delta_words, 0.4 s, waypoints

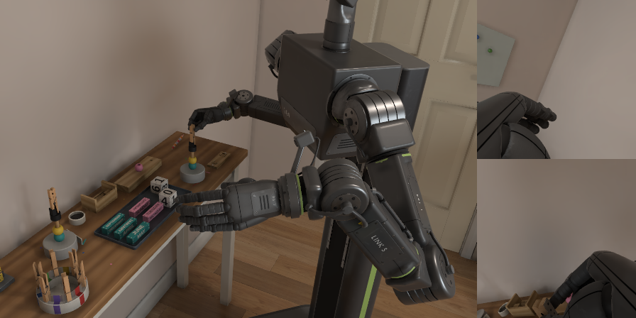R -112 672 1371, -41 34 -85, -90 0 44, 1, tips 13 29 105, 13 49 106, 6 36 61, -8 34 54, -18 33 49. L -31 402 595, -75 37 54, 63 17 76, 81, tips 13 10 103, 18 -89 104, 3 -89 105, -11 -90 102, -24 -88 86. Base. Camera 853, 2 49 87, 100 -5 0

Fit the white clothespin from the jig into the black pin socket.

R down 2 open 2t500498500i500502500m500500500r500500500l500500499 L right 0 B500500500
